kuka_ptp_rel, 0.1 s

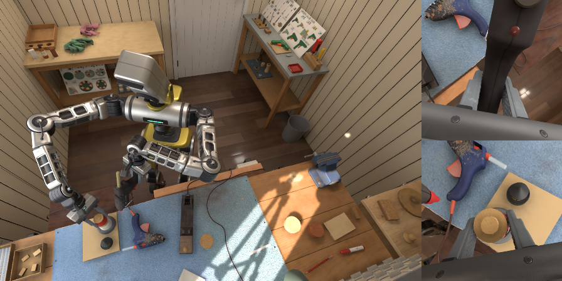R joints 109 45 -125 89 -51 43 -45, 535 -164 1016, 21 51 -84, 93 -37 0, 44. L joints 96 14 -74 110 87 -99 69, 368 -27 1134, 23 -12 -96, -45 -89 0, 28. Torso joints 471. Base. Camera 725 261 2030, -56 1 -83, -11 99 9

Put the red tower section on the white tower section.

R: PTP_REL {A1 -0.53, A2 -0.08, A3 -0.03, A4 -0.08, A5 -0.16, A6 -0.45, A7 -0.14}
R: GRIP(34.5)
L: PTP_REL {A1 0.00, A2 0.03, A3 0.01, A4 0.05, A5 0.01, A6 0.00, A7 0.02}
L: GRIP(0.0)
